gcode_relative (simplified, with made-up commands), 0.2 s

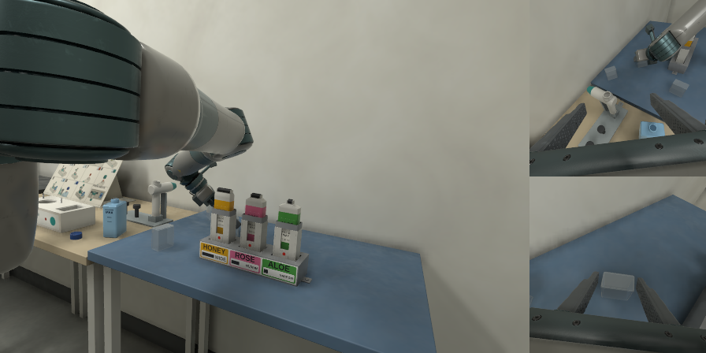R 789 -36 829, 45 -57 -69, -78 -62 0, 75. L 694 367 1035, 44 -63 -64, -82 -57 0, 128. Base. Camera -88 -473 1130, 92 35 -14, 37 -93 7

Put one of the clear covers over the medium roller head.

T1 G91 G1 X-0.5 Y-0.3 Z-0.1 A0.0 B0.0 C0.0 S54.0
